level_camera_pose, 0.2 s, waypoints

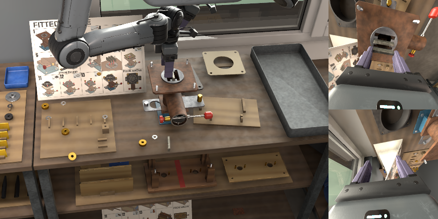R 82 1048 1564, -50 86 -8, 16 0 -99, 70. L 50 1057 1309, 0 100 0, 16 0 -99, 57. Base. Camera 2075, 3 69 72, 100 -4 0
R521762641450586492516500401070 L513764577500600500516500401057 B500500500

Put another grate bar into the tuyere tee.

L513767578501600500517500401047
